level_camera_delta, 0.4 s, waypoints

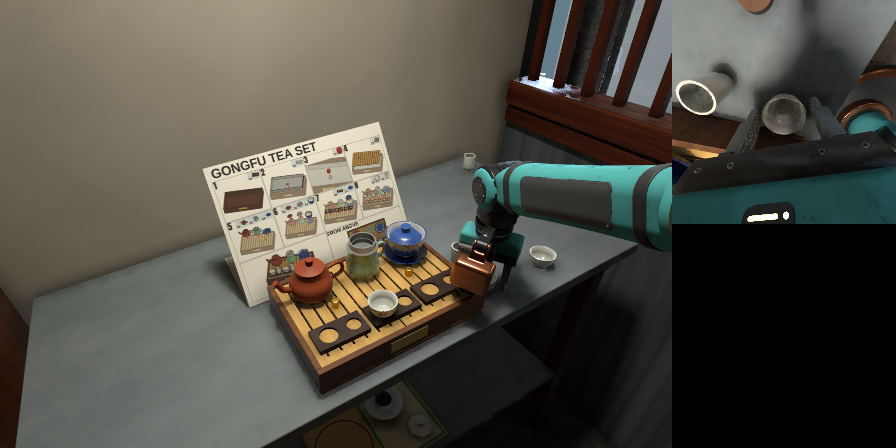R 272 601 638, -1 100 0, 85 1 -53, 67. Camera 1425, -3 57 82, 100 6 0

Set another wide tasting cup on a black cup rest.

R500505500500500500479
